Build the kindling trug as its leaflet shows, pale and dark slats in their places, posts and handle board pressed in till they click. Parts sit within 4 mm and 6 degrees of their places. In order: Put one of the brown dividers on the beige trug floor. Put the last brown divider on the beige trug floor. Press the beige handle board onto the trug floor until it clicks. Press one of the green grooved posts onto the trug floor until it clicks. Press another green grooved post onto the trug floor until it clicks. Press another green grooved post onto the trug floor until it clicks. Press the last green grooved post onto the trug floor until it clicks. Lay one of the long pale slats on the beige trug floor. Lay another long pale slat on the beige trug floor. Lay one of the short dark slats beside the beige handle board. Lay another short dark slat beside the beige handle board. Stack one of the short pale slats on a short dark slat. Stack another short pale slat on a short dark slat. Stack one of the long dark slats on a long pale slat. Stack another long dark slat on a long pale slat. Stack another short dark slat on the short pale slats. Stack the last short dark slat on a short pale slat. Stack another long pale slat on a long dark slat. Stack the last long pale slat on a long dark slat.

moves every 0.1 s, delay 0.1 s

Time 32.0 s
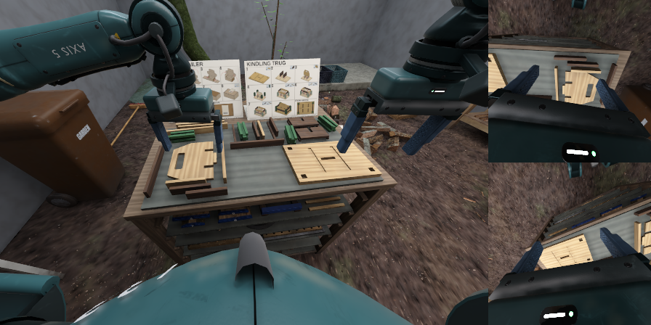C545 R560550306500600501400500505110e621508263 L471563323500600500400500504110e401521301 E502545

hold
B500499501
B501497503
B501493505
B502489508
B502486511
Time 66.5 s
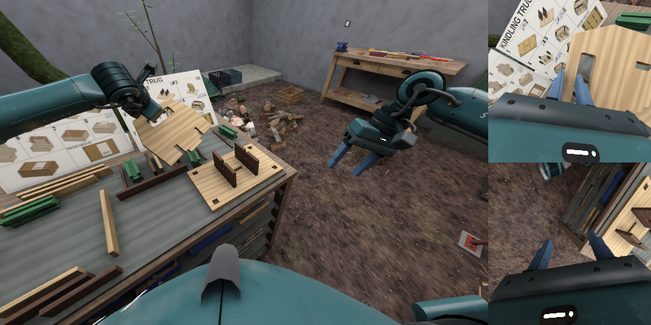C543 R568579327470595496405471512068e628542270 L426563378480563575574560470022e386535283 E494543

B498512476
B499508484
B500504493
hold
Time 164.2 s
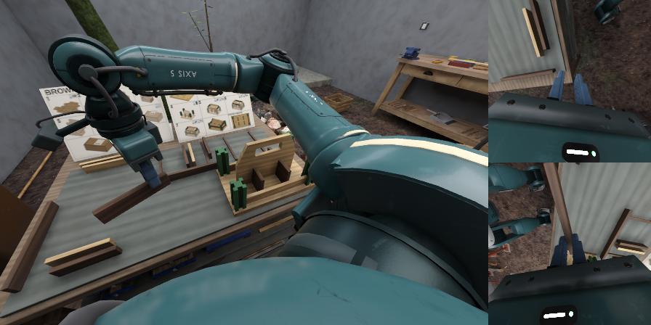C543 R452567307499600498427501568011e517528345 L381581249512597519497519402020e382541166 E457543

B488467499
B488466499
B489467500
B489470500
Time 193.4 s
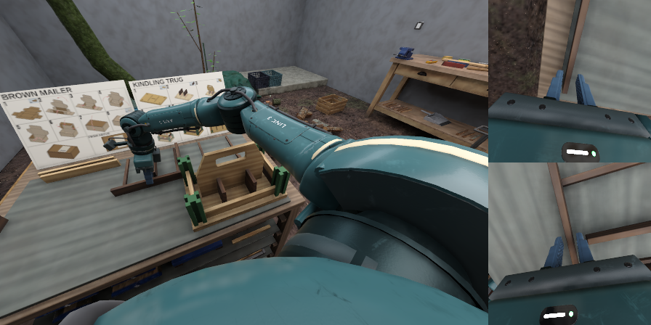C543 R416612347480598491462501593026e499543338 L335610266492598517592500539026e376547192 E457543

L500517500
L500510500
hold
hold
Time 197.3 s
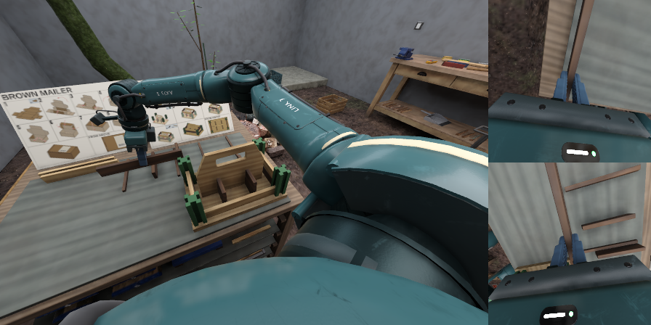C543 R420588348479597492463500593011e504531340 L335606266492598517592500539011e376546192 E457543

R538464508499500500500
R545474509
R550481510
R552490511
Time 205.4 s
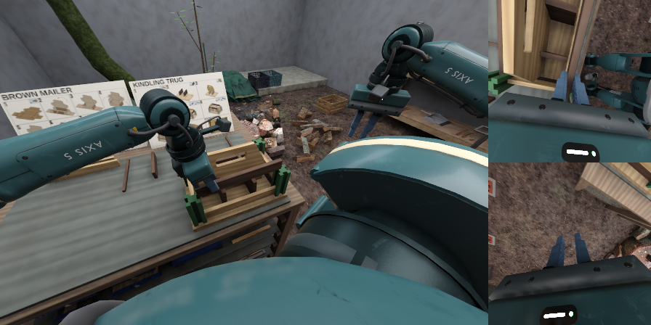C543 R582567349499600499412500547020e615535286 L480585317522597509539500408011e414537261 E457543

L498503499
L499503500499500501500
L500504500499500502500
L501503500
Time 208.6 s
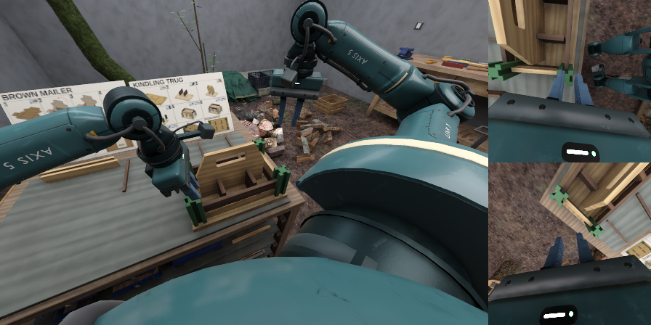C543 R530559353499600504403498523026e593539328 L469581309518598510524505403020e404534254 E457543

R469500503502496500500 L476494483502507501500
R458500503502495500500 L466494477503509501500
R451499503502494500500 L459496472503511501500
R448500503501493500500 L457499470503512501500
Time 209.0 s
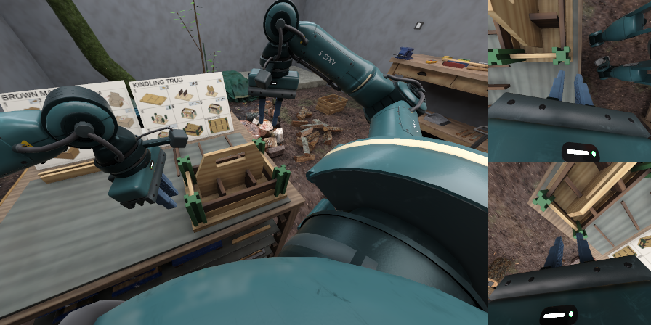C543 R516559354498600507402497517026e583540335 L458579301518598512513509401020e396534247 E457543

R447501503501493500500 L456500469504512501500
R447501503502493500500 L455500469504512501500
R446501503502493500500 L455500469503513502500
R446500504502493501500e468456504 L455500469503513502500
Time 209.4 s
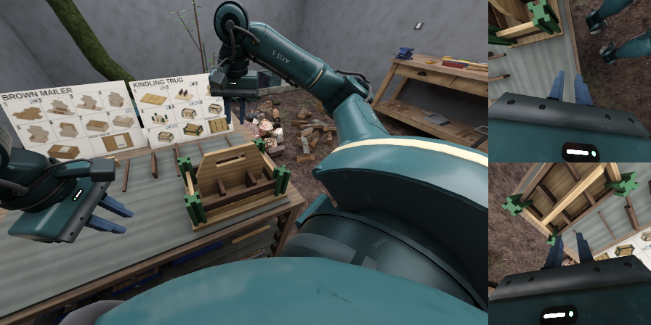C543 R489559356498600508400498505026e556540347 L436579286519597514491516402020e380538220 E457543

R447500505502493501500e471450500 L455500469503512502500
R444499506503493501500 L456499468504512501500
R443500505503493501500 L454500469504513501500
R445502504501493501500 L454500470503513502500
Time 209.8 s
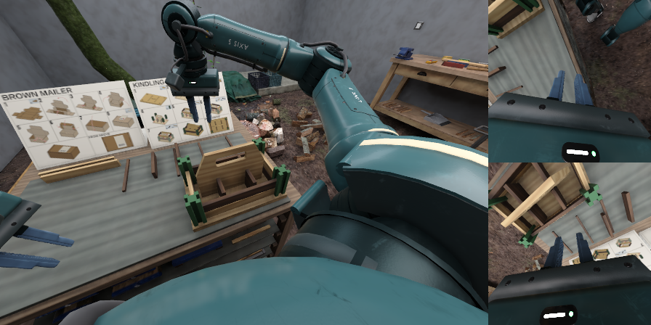C543 R468558358497599511400498496026e544526348 L418578274520597516475521405020e376540202 E457543

R447504504501493501500 L455500470503512502500e503500452
R447507504502493501500 L455500469504512502500
R449515504503493501500 L456501469504513502500
R452524504502493500500 L457502470504513502500
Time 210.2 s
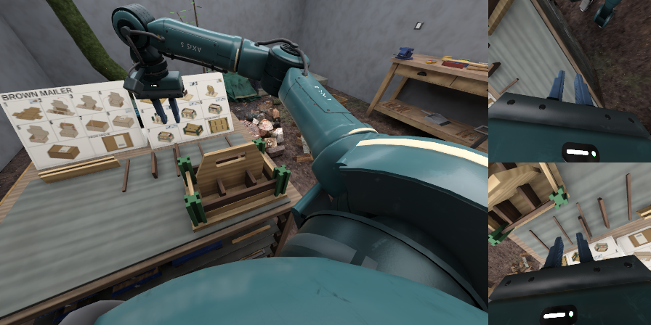C543 R445561360496599513401498485026e522525346 L398579260520596518458525413020e377541180 E457543

R457531504502493500500 L462505474503511501500
R462537503502492501500 L468507478502509501500
R467542503502492501500 L480506487501506501500
R471546503501493501500 L493502495
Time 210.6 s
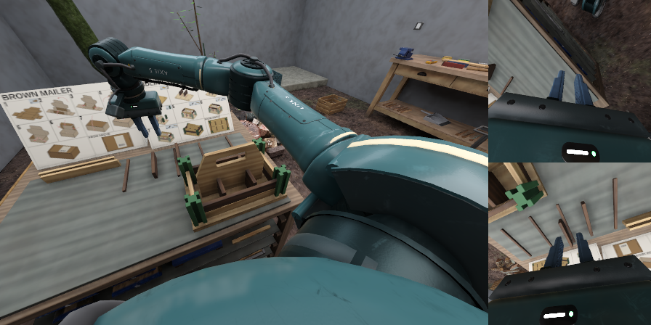C543 R426575361494599515403498474026e504530340 L383581249522596519445528422020e381542167 E457543

R475548503501493501500
R478548503502493501500
R483545502502494501500
R487539502501495500500
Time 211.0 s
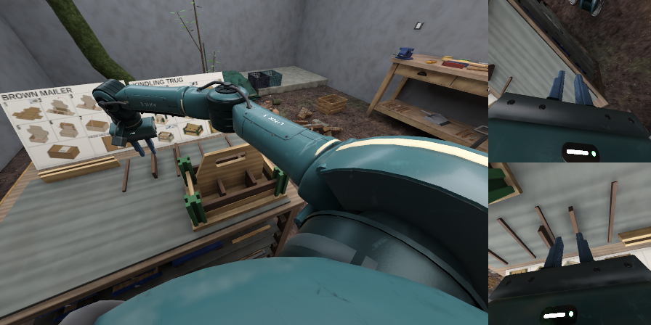C543 R415595362493598516406499465026e493540334 L382581249522596519444528422020e382542166 E457543

R493524501501496500500
R498509500
hold
hold
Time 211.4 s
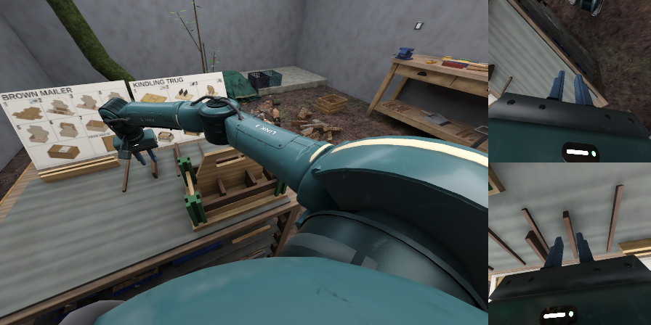C543 R413603363492598517408499461026e489545331 L382581249522596519444528422020e382542166 E457543

R500510500
R500519500
R500522500500501501500
R500520501
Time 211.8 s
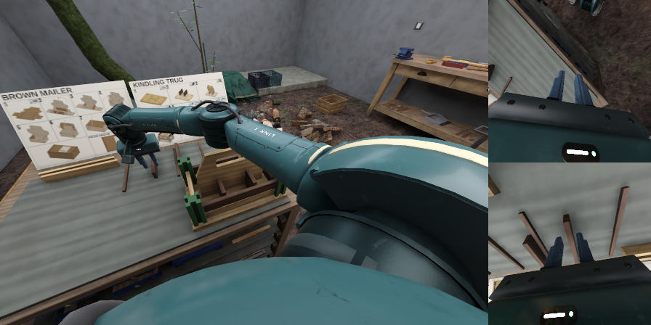C543 R413609363492598517408499461026e489547330 L382581249522596519444528422020e382542166 E457543

R501518501
R500514500
R500508500
hold
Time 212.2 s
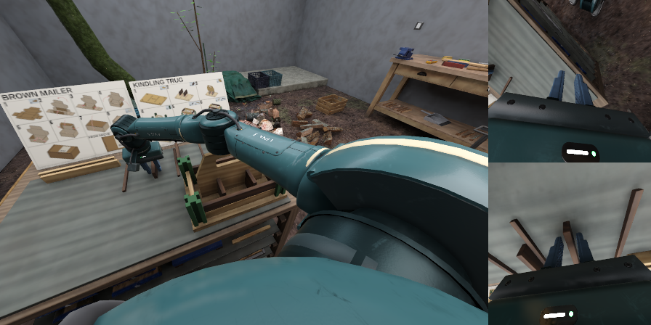C543 R413616363491598517408498462026e488551329 L382581249522596519444528422020e382542166 E457543

hold
hold
R500500500501500500474
hold
R500500500500500500500
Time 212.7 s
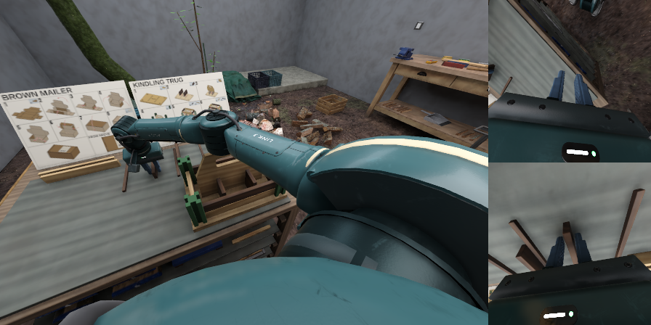C543 R413616363491598518408499462017e488552329 L382581249522596519444528422020e382542166 E457543

hold
hold
hold
R500495500
R500485500
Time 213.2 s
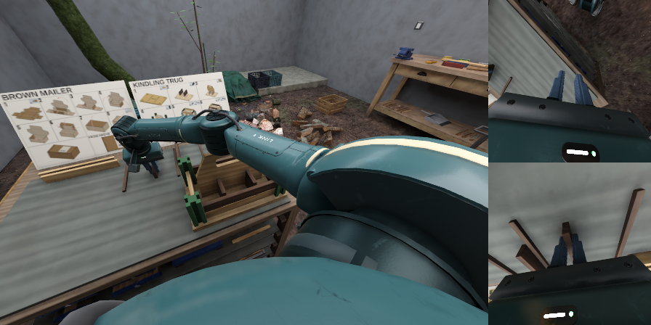C543 R413616363491598518408498462011e488552329 L382581249522596519444528422020e382542166 E457543

R500477500
R500474500
R500478500
hold
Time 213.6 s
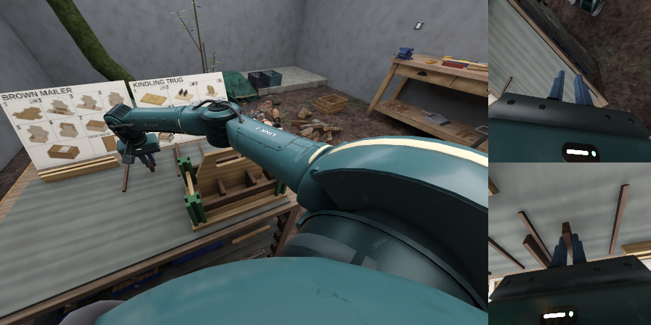C543 R413606363491598518408498461011e489547331 L382581249522596519444528422020e382542166 E457543

R500498500
hold
hold
R505482496
R512464490
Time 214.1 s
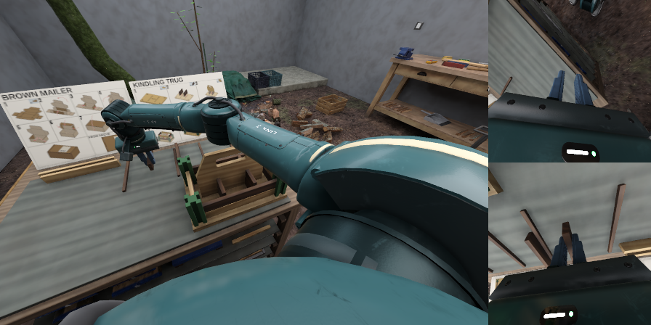C543 R413605363491598518408498461011e490546331 L382581249522596519444528422020e382542166 E457543

R520457485
R526460479500501500500
R531466474
R536473470500500500500
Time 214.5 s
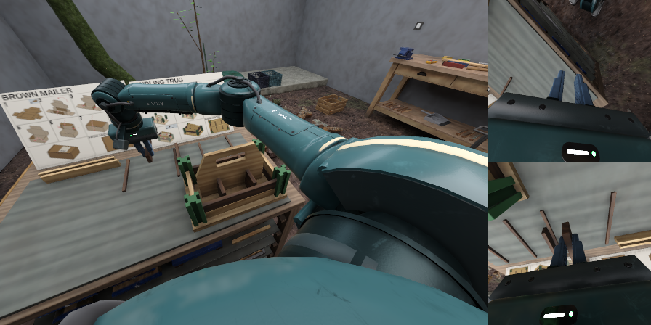C543 R421588356490598519408498462011e501537339 L382581249522596519444528422020e382542166 E457543

R540482468500500500500
R542490466500501500500
R542496465
R542498465
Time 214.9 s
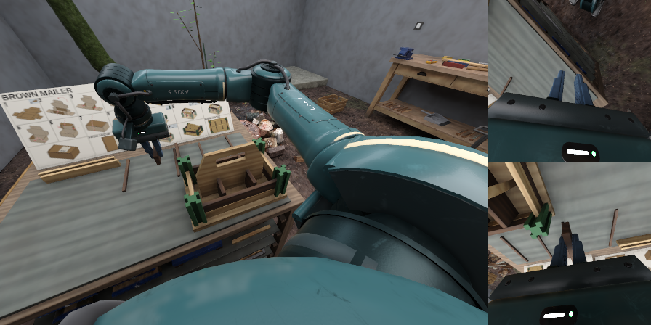C543 R438579343490597520407498462011e517533345 L382581249522596519444528422020e382542166 E457543

R543501465500500499500
R541503466
R536505470
R529507476500501500500
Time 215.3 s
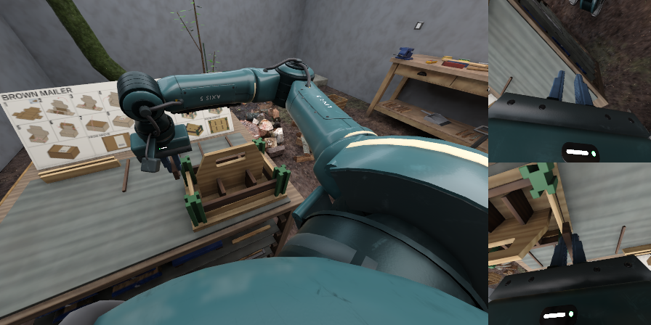C543 R456579328490597521407499462011e529532348 L382581249522596519444528422020e382542166 E457543

R517506486
hold
hold
hold
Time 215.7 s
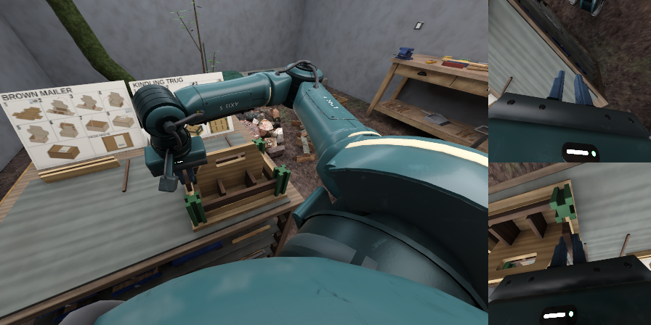C543 R464581321490597522407499463011e533533349 L382581249522596519444528422020e382542166 E457543

R499503500
R499507499500499499500
R499508499501499499500
R500507500501500500500
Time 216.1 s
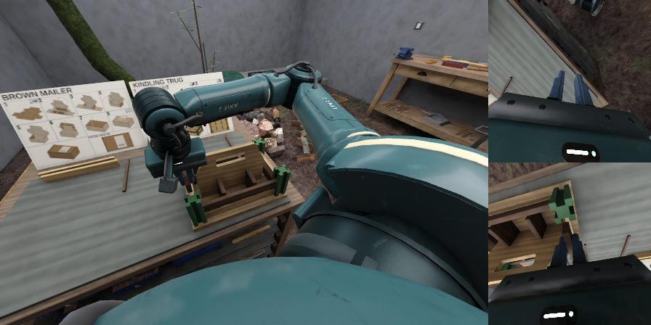C543 R463583321491597521407499463011e532534349 L382581249522596519444528422020e382542166 E457543

R501505499
R501504498
R500504499498500499500
R499504500495500498500
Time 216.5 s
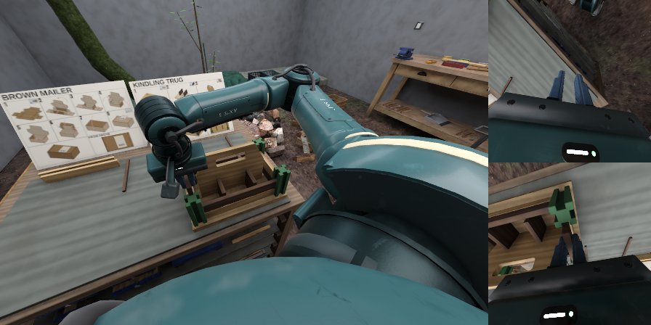C543 R463585321491597522407500463011e532535349 L382581249522596519444528422020e382542166 E457543

hold
R500501500
hold
hold
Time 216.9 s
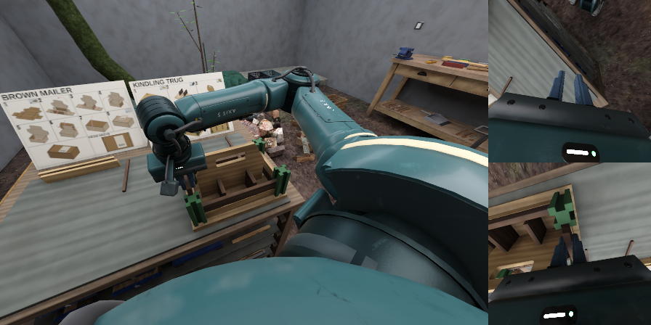C543 R463587321492598518407500463011e532536349 L382581249522596519444528422020e382542166 E457543

R500508500
R500516500
R500518501501500501500
R500514501
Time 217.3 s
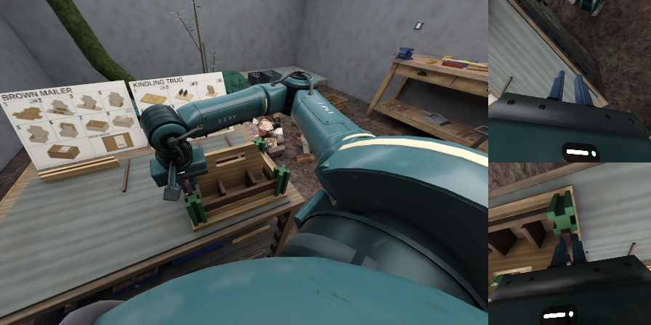C543 R463591321492598518407500463011e532538349 L382581249522596519444528422020e382542166 E457543

R500508500e500501500
Re500497500
R500500500
hold
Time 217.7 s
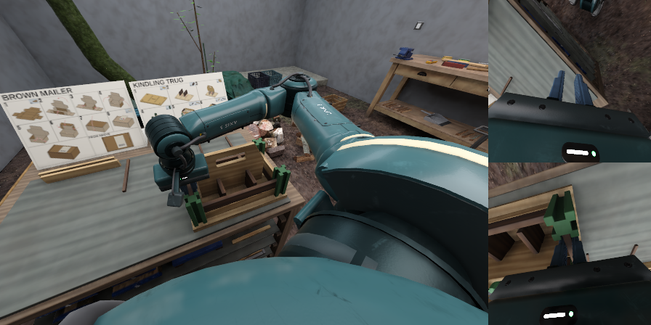C543 R463594321491598519407499463011e532539349 L382581249522596519444528422020e382542166 E457543

R500499500500500500515
hold
R500500500
hold
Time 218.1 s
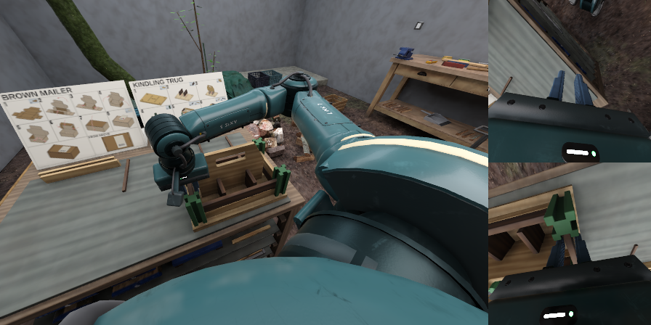C543 R463594321492598519407499463025e532539349 L382581249522596519444528422020e382542166 E457543

R500498500
R500486500
R499473501500501500500
R495470504499507502500
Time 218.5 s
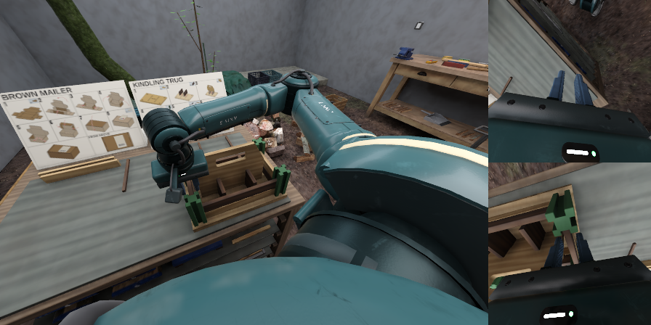C543 R463590321491598519407499463026e532537349 L382581249522596519444528422020e382542166 E457543

R490473507499515504500
R487475511498520505500
R485477513498523506500
R483479514498527507500
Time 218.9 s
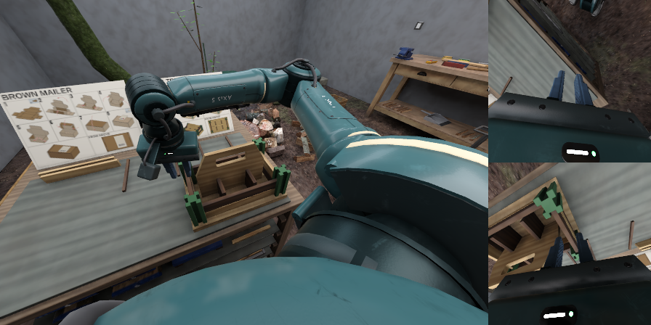C543 R458577325489598519401491491026e531532348 L382581249522596519444528422020e382542166 E457543

R482481516498530508500
R481482519497532509500
R481485521497534509500
R481489522497535509500e492495498
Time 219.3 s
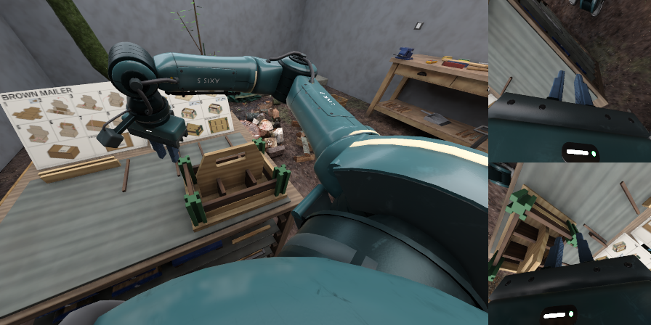C543 R451569332487597519407481532026e528530348 L382581249522596519444528422020e382542166 E457543

R481491522497536510500e493495498
R483494523497536510500e492498498
R485498524497535510500e494502499
R485503525497536510500e494503499
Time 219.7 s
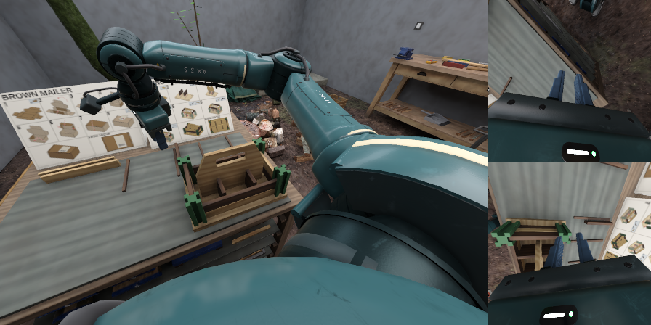C543 R443566342484596522441473576026e524528347 L382581249522596519444528422020e382542166 E457543

R486506525497536511500
R487509525497536511500
R489512525497535510500
R490516526497535511500
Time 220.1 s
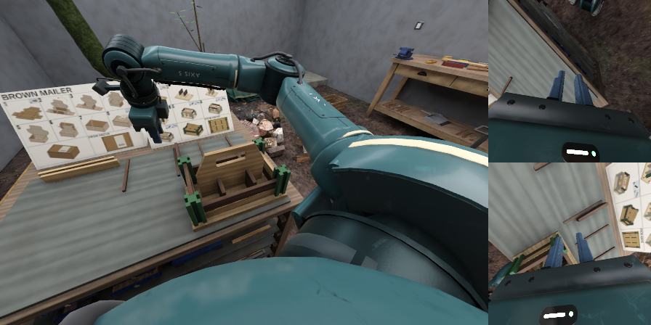C543 R437569353482595526494473596026e521530346 L382581249522596519444528422020e382542166 E457543

R492519526497536511500
R493523526497535511500
R494526526498534511500
R496528525498533511500
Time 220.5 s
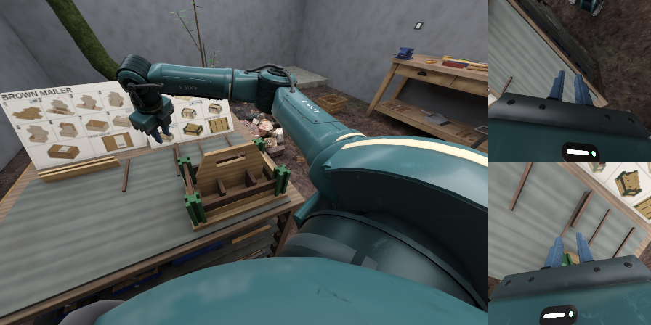C543 R434578365482594531548481586026e518535346 L382581249522596519444528422020e382542166 E457543

R497529523498530510500
R498530520499527509500
R499531518499525509500
R500532516499522508500
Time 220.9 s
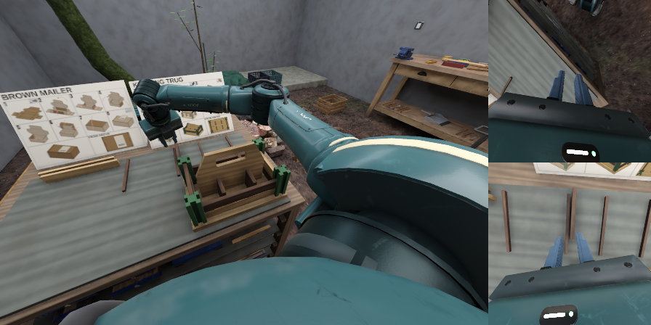C543 R433591375484592535582493556026e516543346 L382581249522596519444528422020e382542166 E457543

R500529514499518506500
R500517508500510504500
R500505502
hold
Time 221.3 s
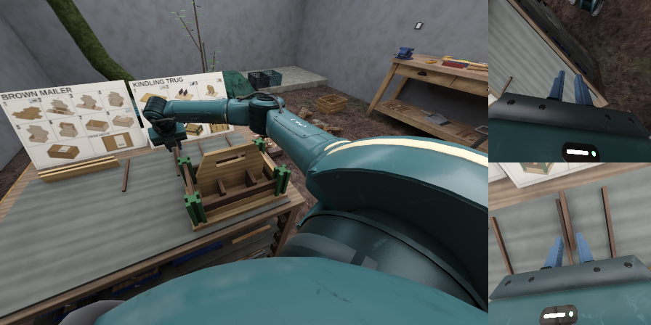C543 R433601379484591538593501537026e515549345 L382581249522596519444528422020e382542166 E457543

hold
R501507500500499500500
R501514500500498500500
R501520500
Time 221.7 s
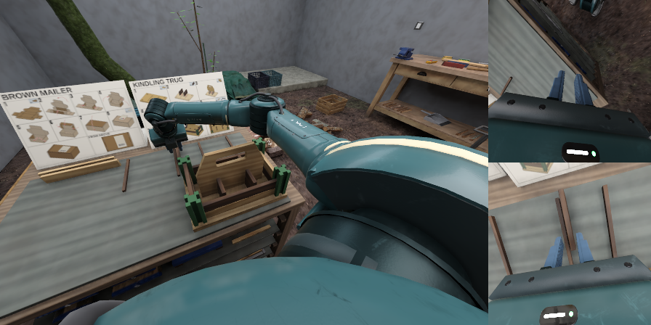C543 R433604379484591538592501539026e516550345 L382581249522596519444528422020e382542166 E457543

R500521500
R500520499
R500516499
R500510500
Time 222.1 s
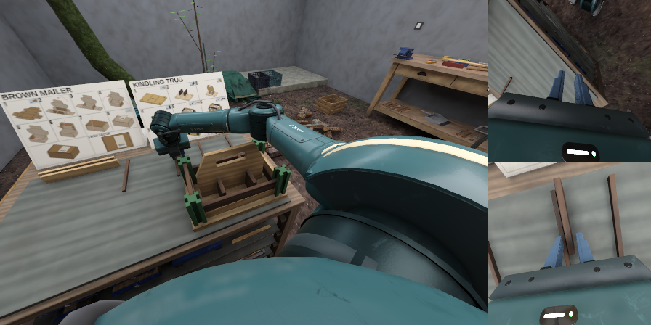C543 R433612379484591538592500539026e515554344 L382581249522596519444528422020e382542166 E457543

hold
hold
hold
R500499500500500501474
hold
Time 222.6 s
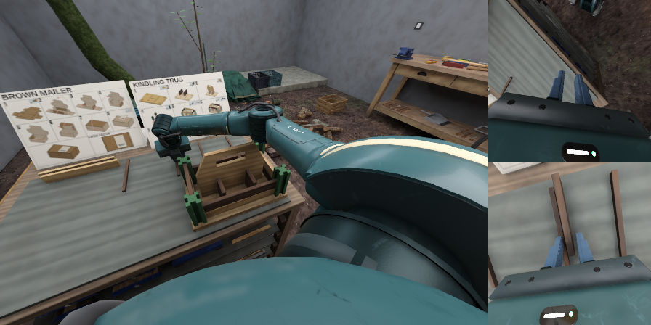C543 R433613379483591538592501539026e515555344 L382581249522596519444528422020e382542166 E457543

R500500500
hold
hold
hold
R500495500
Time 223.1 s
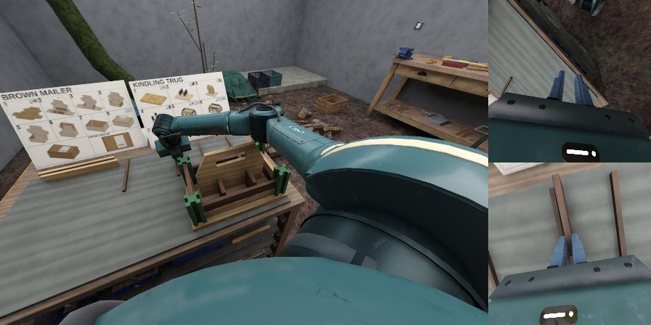C543 R433613379483591538592501539011e516555344 L382581249522596519444528422020e382542166 E457543

R500486500
R500477500
R500473500
R500478500
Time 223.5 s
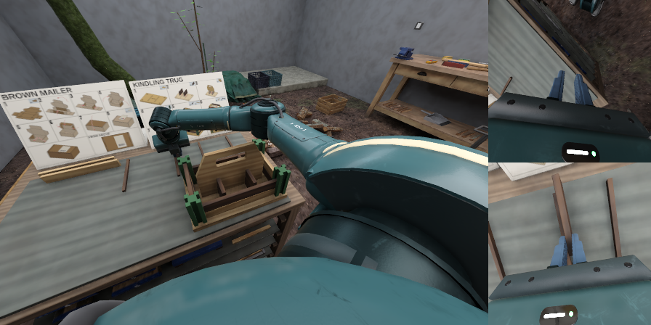C543 R433606379483591538592501539011e516552345 L382581249522596519444528422020e382542166 E457543

R500490500
hold
hold
hold
R491491487500493500500 L493501489499492500500
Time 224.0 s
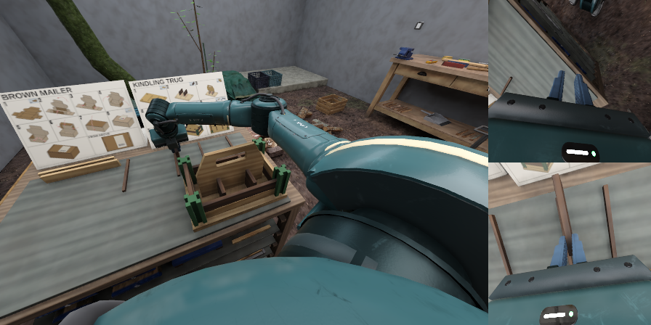C543 R433602379483591538592501539011e516550345 L382581249522596519444528422020e382542166 E457543

R482481474500486500500e495490499 L485501478498484499500
R477475465500482500500e492485499 L480501470498480499500
R476475463500480500500e491488498 L478501466497477499500e515496473
R475475462500479500500e488492496 L476501463496475498500
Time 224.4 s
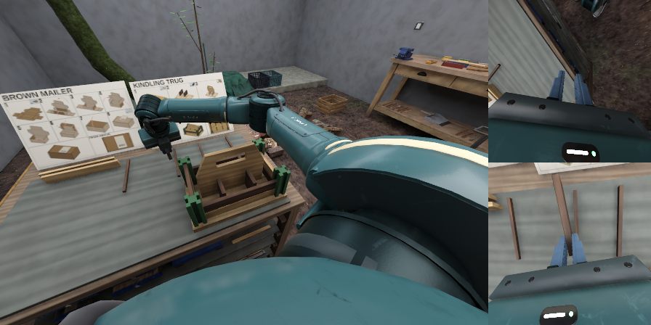C543 R427595370476591534584501554011e514546345 L376581241519596521460527412020e385542159 E457543

R475473462499480501500e486490495 L473501461496473498500
R476475462499480501500e486489494 L472503458495471498500e518498476
R476475463500480500500 L472502458495471498500e517501479
R475474462500480500500 L472501457495471498500
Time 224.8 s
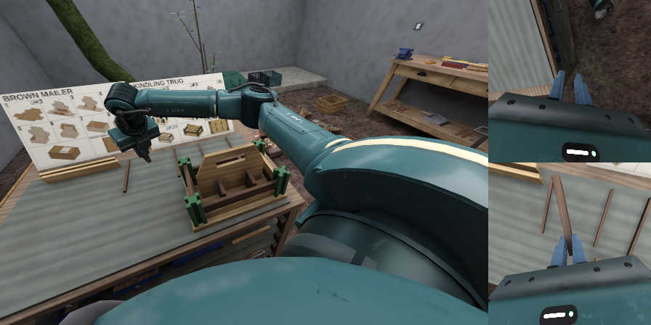C543 R416585353466591525563502578011e509542343 L365583224513597521500521402020e393540147 E457543

R475472461500480501500 L472501457495470499500
R476474462500480501500 L472502458495471499500
R476474462500480501500 L473502459496472498500
R476474462500480500500 L475502461496474498500
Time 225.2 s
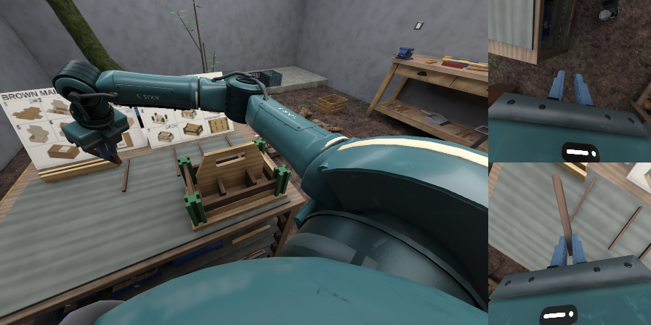C543 R404571334459590512533502594011e498536337 L351582203506598518548513413020e400538139 E457543

R477474462500480500500 L478501464496476499500
R478475463500480501500 L480501469497479499500
R478475464500481501500 L483501474497483499500
R481479468500484501500 L490501485498490500500
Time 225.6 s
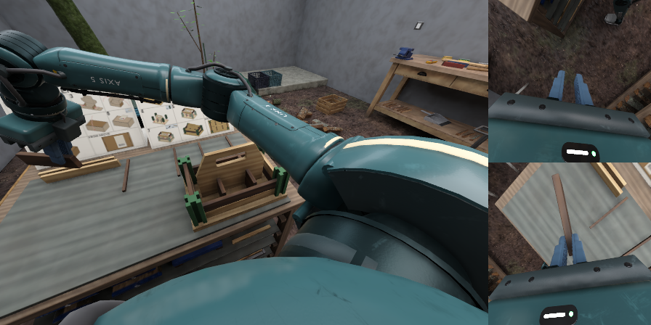C543 R395561320457590501506502600011e490532331 L343583189503599515573508432020e401538138 E457543

R485483474500487501500
R492490486500492500500
R497496496
hold
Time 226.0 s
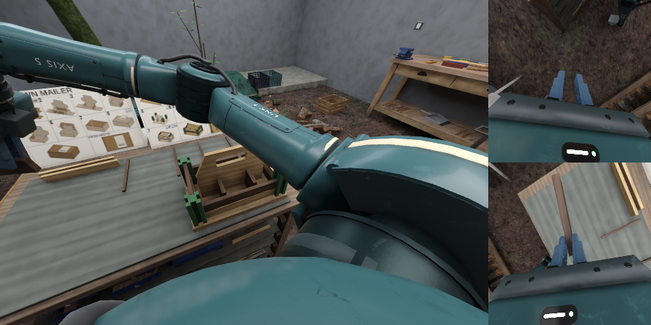C543 R388554309457590493486501599011e482528323 L340583185501599513579507439020e402537138 E457543

hold
hold
hold
B500501496
B499502489
